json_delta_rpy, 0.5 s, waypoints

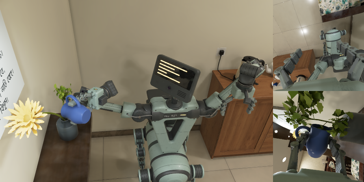R 448 -506 1396, 80 -57 17, 19 -2 -98, 69. L 356 215 1244, 0 0 -100, 0 -100 0, 116. Camera 1180 -340 2049, -79 8 -61, 10 100 0

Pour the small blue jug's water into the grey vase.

{"right": {"position": {"x": -0.4, "y": -4.0, "z": 4.0}, "rotation": {"roll": 3.5, "pitch": -6.4, "yaw": -4.9}, "grip": 0.47}, "left": {"position": {"x": -0.1, "y": 0.6, "z": -0.5}}}
